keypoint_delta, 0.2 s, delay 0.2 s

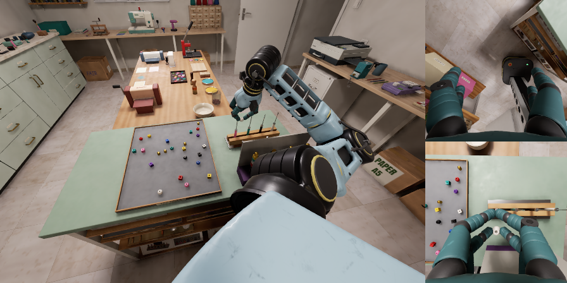R 108 345 483, -9 93 36, 97 0 23, 0, tips 19 -7 130, 19 6 130, -19 14 131, -19 -13 131. L -471 261 -136, 0 100 0, 58 0 81, 112, tips 19 66 131, 19 -66 131, -19 -66 131, -19 66 131. Base. Head -54 46. Camera 530, 0 72 70, 100 0 0

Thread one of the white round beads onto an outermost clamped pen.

R496504525496500499505500501t500501499i500497498m500494499r500505499 L500500500 B500500500
